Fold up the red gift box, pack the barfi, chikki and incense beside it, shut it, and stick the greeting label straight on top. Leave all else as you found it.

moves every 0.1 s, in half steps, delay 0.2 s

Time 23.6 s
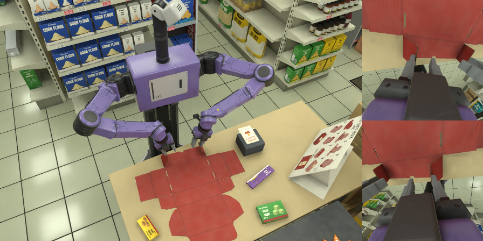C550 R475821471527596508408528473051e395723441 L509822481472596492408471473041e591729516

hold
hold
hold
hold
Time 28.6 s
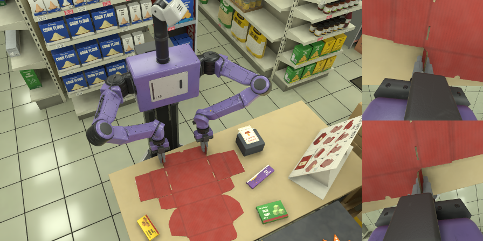C550 R464834465509595471404500471007e406733438 L522834483508595471404500472007e588736509

R499490490543500513500 L504490493544500510500e503470503
R501490489546502514500 L504490491547500514500
R501490489548502516500 L506490490549500513500
R503492487548502516500e490496503 L505492488549500513500
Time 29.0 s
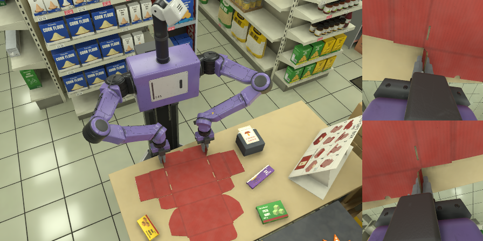C550 R464833465504599487404500471007e403729439 L522832482504599487404500472007e588733509

R502492485548500516500e490510501 L507492488549500513500
R502494485548500516500e499522498 L506494486549500513500
R502494485548500516500e505528496 L506494486549500513500
R502496485548500516500 L506494486549500513500
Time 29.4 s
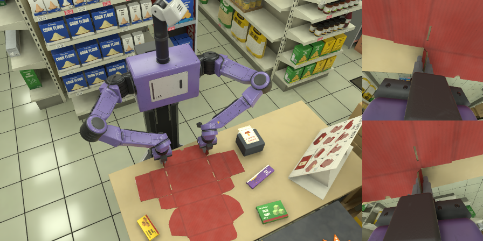C550 R464831463496599515404500471007e400727439 L523831480496599515404500472007e587731508

R504496484547500514500 L506496486547500514500
R504498484547500514500 L506496486547500514500
R504500484547500514500 L506498484547500514500e462540463
R503500482546500514500 L506498484547500514500
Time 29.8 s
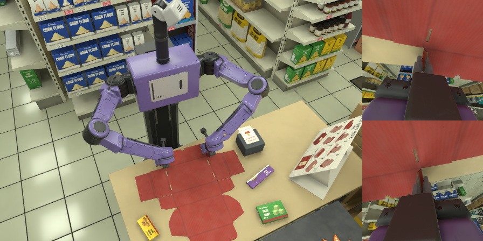C550 R465829460488590542404500472007e402732439 L524829478487590542404500471007e583734503

R503502482546500514500e547550497 L505500482547500514500
R503502482546500514500 L506502484546500514500
R502504485546498514500 L506502484546502514500
R503506482543498513500 L506506484543502511500
